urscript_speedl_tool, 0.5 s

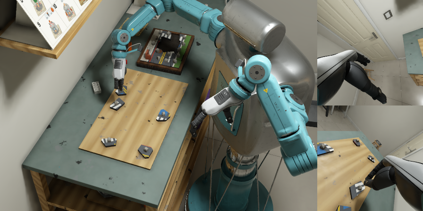R -140 1388 1452, 0 100 0, -15 0 -99, 0, tips 15 40 124, 16 53 126, 6 44 73. L 172 976 868, 0 100 0, 93 0 37, 96, tips 15 12 123, 21 -106 124, 4 -106 125. Base. Camera 1509, 1 72 70, 100 -2 0

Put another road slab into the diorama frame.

speedl(in_tool([-0.012, 0.179, 0.043, 0.00, 0.00, -0.16]), a=5) # right
rq_move(220) # right
set_thumb([0.000, -0.032, 0.002]) # right
set_index([-0.002, 0.032, 0.001]) # right
set_middle([0.000, 0.000, 0.003]) # right
speedl(in_tool([0.000, 0.000, 0.000, 0.00, 0.00, 0.00]), a=5) # left
rq_move(0) # left
set_thumb([0.000, 0.000, 0.000]) # left
set_index([0.000, 0.000, 0.000]) # left
set_middle([0.000, 0.000, 0.000]) # left
set_base([0.000, 0.000, 0.000])
